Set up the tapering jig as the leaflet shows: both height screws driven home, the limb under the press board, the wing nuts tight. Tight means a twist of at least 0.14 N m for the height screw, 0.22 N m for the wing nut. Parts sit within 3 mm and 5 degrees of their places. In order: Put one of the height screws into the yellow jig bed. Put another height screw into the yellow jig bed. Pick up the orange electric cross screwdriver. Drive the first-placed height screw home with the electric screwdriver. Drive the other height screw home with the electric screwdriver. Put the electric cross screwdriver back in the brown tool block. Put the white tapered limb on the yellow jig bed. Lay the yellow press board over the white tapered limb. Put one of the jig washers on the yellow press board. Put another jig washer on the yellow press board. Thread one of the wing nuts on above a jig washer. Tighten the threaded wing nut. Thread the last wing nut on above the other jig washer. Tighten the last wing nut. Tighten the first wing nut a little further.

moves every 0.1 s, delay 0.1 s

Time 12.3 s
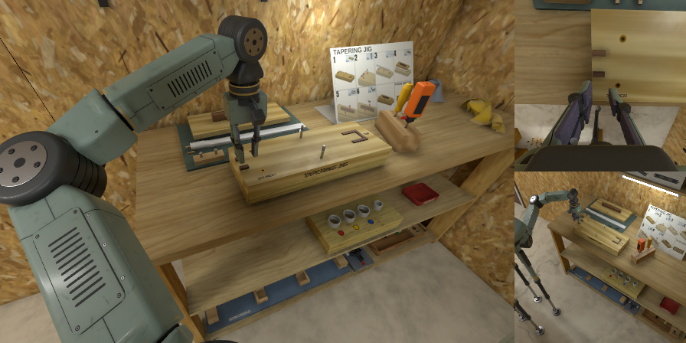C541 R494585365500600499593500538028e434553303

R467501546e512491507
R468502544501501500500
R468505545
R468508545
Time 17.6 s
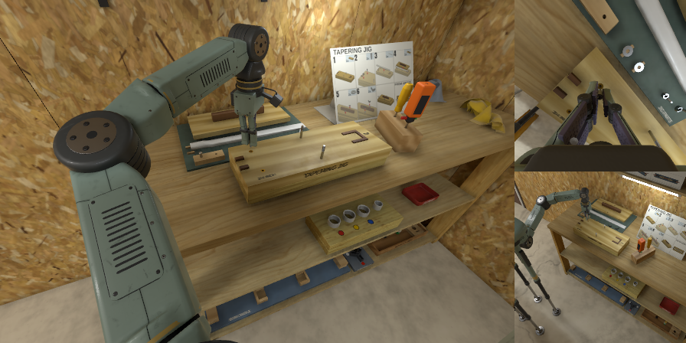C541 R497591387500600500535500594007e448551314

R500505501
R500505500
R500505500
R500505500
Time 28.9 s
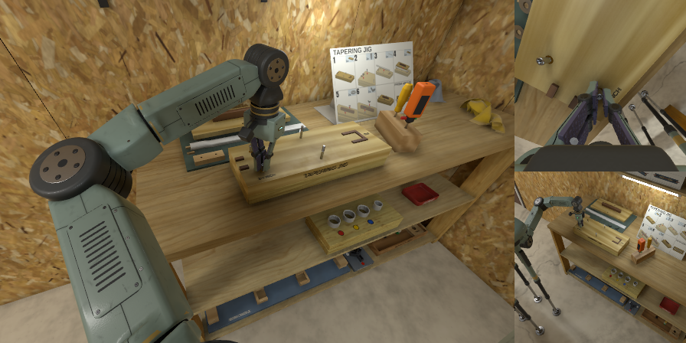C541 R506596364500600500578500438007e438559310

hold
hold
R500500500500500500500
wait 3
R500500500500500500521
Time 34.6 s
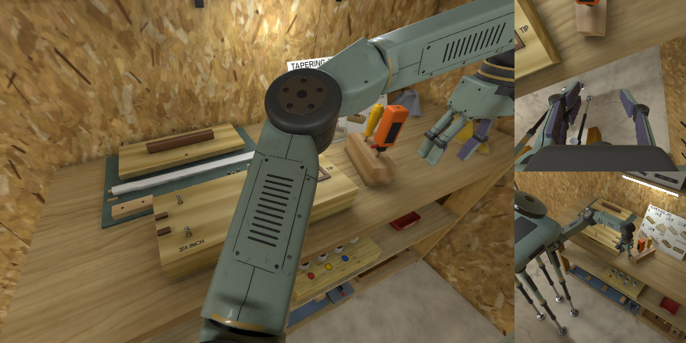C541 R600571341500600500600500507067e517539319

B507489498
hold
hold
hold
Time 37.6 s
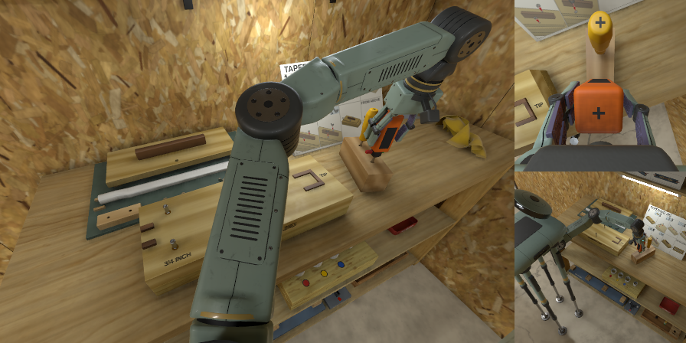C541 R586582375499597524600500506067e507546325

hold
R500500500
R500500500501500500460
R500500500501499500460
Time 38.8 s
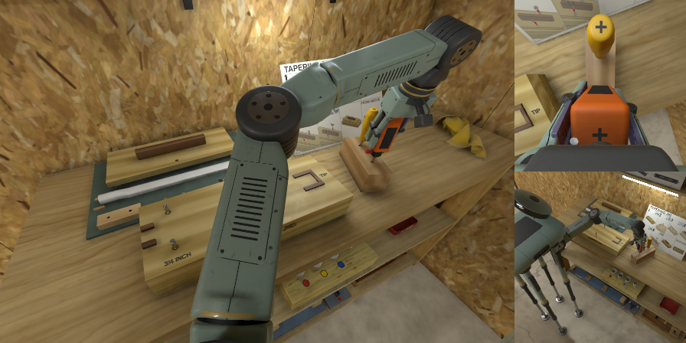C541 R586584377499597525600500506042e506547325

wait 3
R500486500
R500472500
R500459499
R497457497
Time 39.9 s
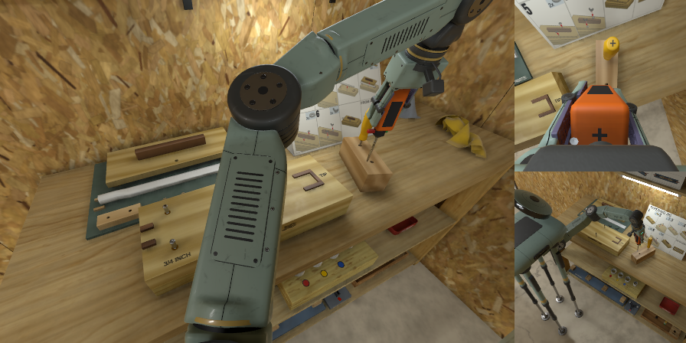C541 R578566374499597526600500506042e502538322

R448496482
R447497482
R447497482
R447497482
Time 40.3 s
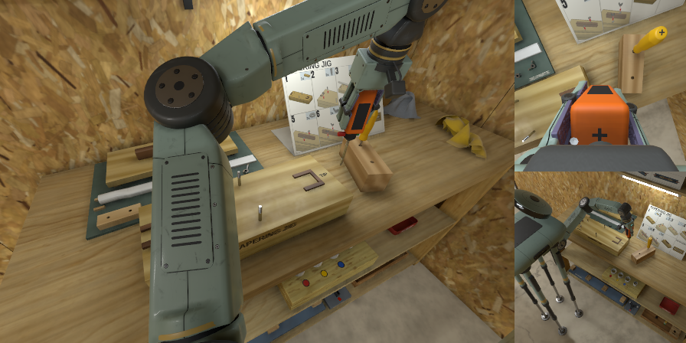C541 R556564367499597526600499506042e478535319

R447497481
R447497481
R446497481
R448497482
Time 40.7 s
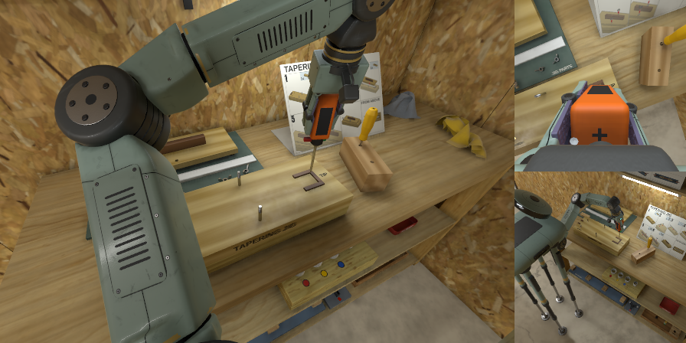C541 R534563359499597526600499506042e456536311

R447498482
R448498482e461515476
R448497482
R447497482
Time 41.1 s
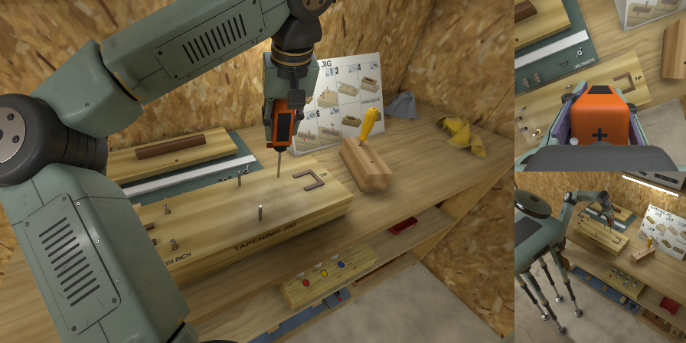C541 R512562352499597526600499506042e438541301

R447497482e466503458
R447498482e469502455
R447497481e472502453
R447497481e475504452
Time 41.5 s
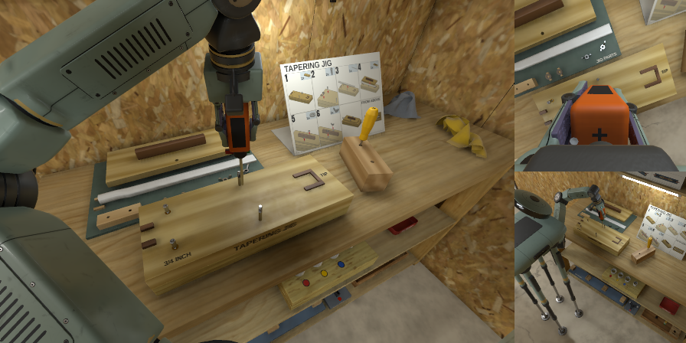C541 R490561344499597526600500506042e424544285

R448497482e480500450
R449497483e484501452
R451497484e487504458
R455497484e492501458
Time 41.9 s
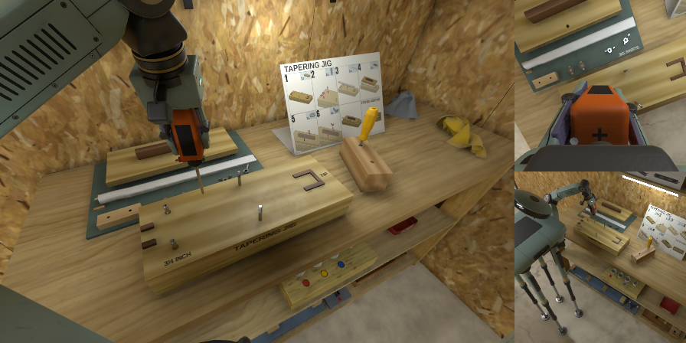C541 R468560337499597525600500506042e414546264

R466497488e496499468
R476497492e498500481
R489499496
hold
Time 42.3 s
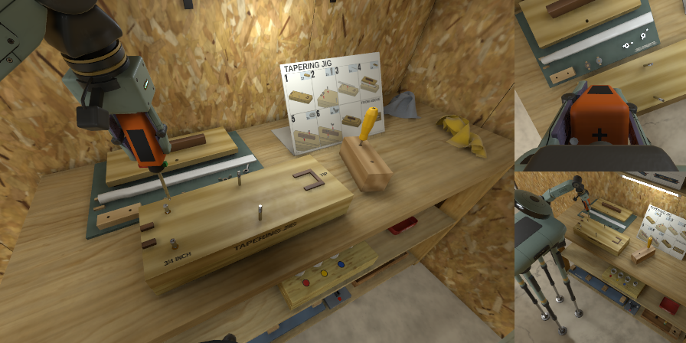C541 R452559332499597525600499506042e412547251

R500499500
hold
hold
hold
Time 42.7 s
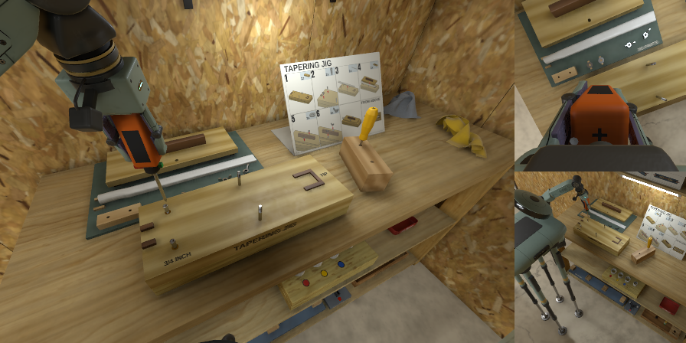C541 R451559331499597525600500506042e412547250

hold
R500500496
R499502494500500501500
R499501495
hold
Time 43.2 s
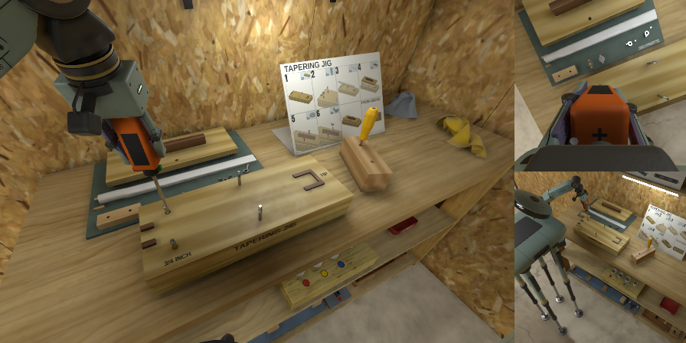C541 R451560330498597525600501506042e411547249

hold
hold
R500501500
R500503500
R500505500
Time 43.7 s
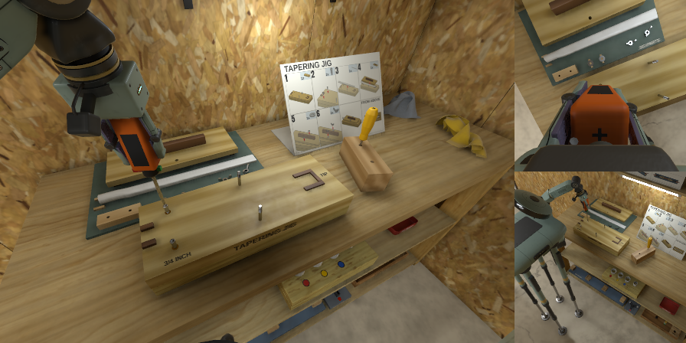C541 R451560330498597525600501506042e411548249

R500505499
R500506499
R500508500
hold
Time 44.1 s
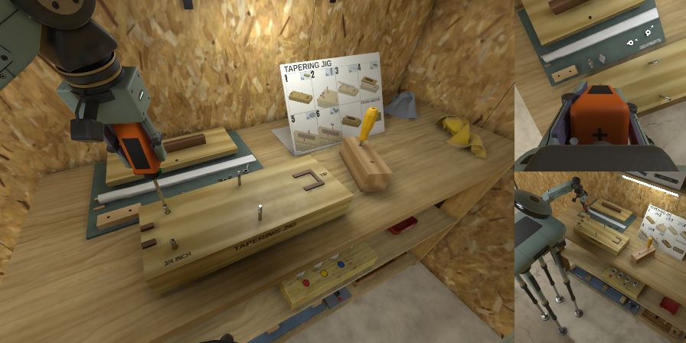C541 R451562330497597526600501506042e411549249

R499508501499501499500
hold
R500506500
hold
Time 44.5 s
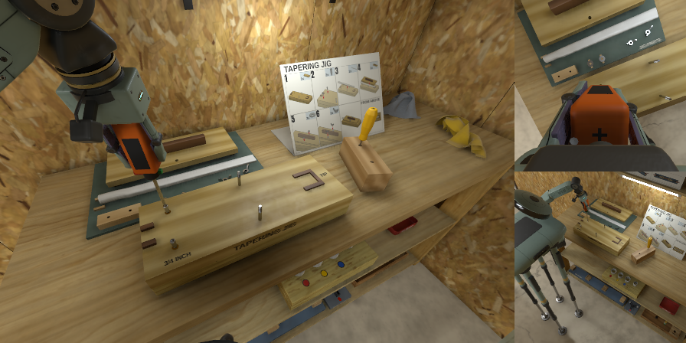C541 R451562330498596526600501505042e410549249

R500505500
hold
hold
R500505500499501500500
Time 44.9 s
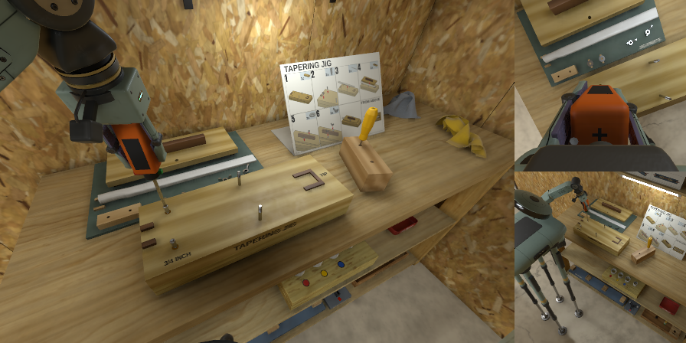C541 R451562330498597526600501505042e410549249

hold
hold
hold
hold
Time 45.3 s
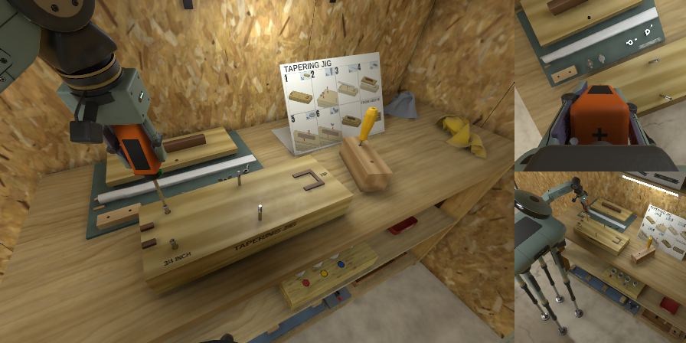C541 R451562330498596526600501505042e410549249

R500505500
hold
R500505500
R499505500499501499500
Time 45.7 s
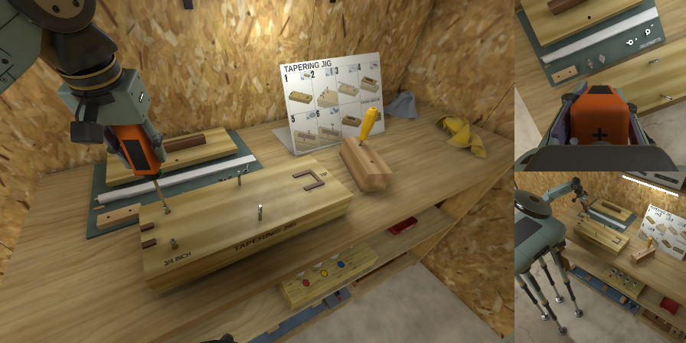C541 R451562330498596526600501505042e410549249

hold
R500505500
hold
hold
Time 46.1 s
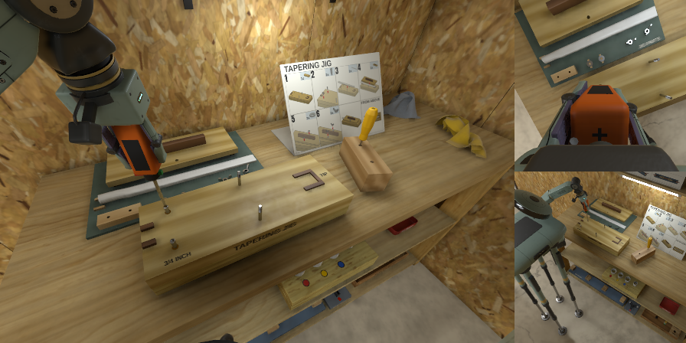C541 R451562330499597526600500504042e410550249

R500505500
hold
R500505500
R500505500499501500500
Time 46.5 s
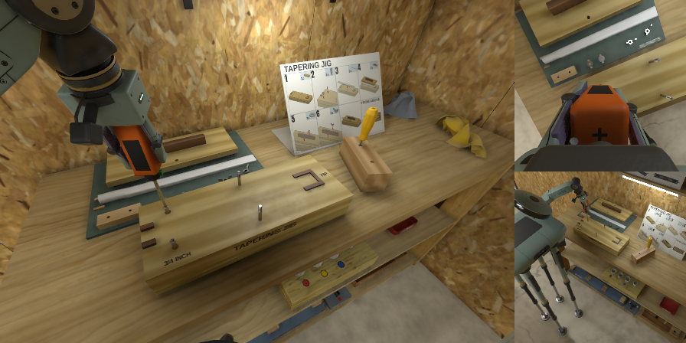C541 R451562330498596526600501504042e410550249

hold
hold
R500505500
R500499500500500500500
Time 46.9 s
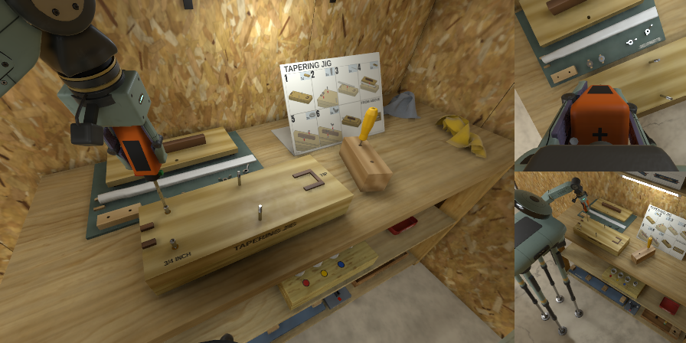C541 R451563330498596526600501505042e410550249

hold
hold
hold
hold
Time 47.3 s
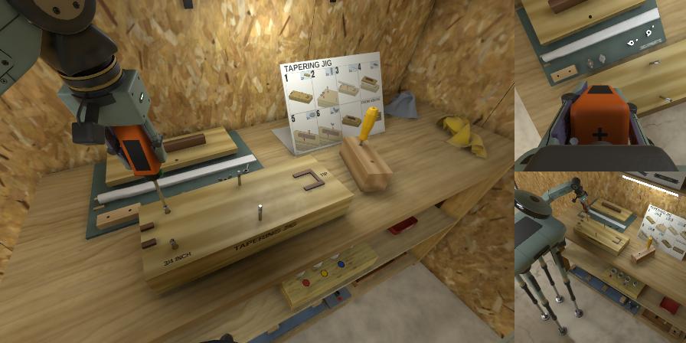C541 R451562330498596526600501507042e410549248

hold
R500499500500500500500
R500498500500497500500
R501493499
R502487495
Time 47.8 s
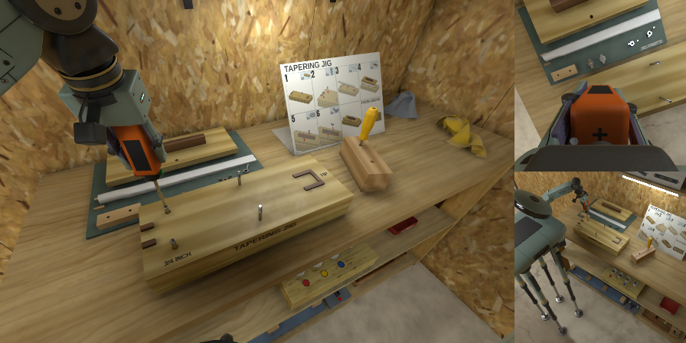C541 R451563330497597526600500509042e411549248

R508485482500501500500
R514491468500502500500e502495480
R518498461500503500500e505491465
R519501460499502499500e505492464
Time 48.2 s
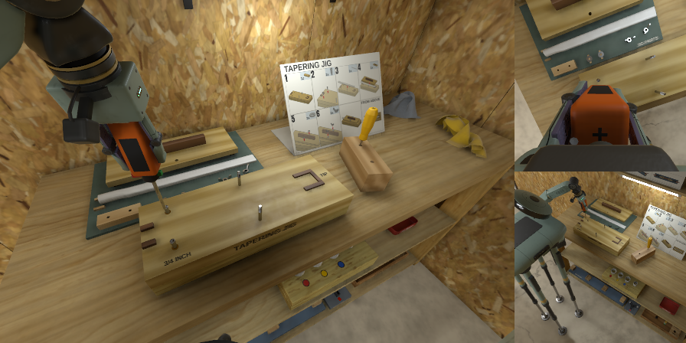C541 R454559323497596526600501508042e411547244

R516501467498501499500
R511501477498501499500
R505501488
hold
